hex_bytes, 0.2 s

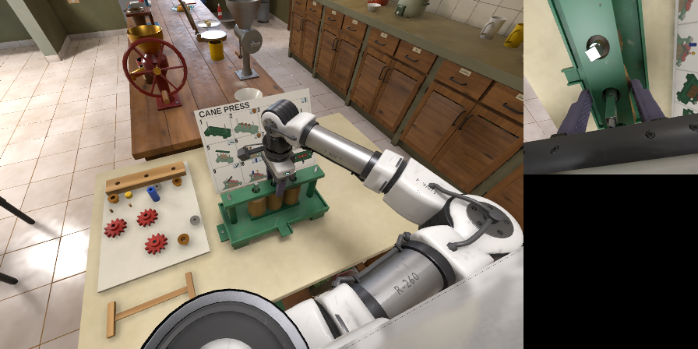R 38 508 408, -1 100 0, -37 0 93, 54. Base. Head -22 49. Camera 678, 0 75 66, 100 0 0

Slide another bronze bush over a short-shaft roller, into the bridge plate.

80380173D7F27DB7FF82E800800800800800
